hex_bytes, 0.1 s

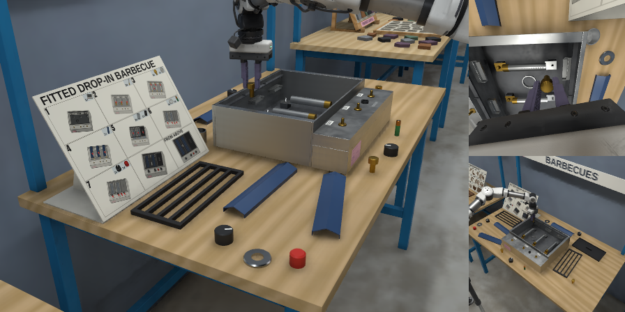R 41 364 1282, 1 100 0, -94 1 33, 24. Base. Camera 543, -1 42 91, 100 2 0

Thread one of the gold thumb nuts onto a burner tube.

7FE81C8B48018017CCFF1800800800
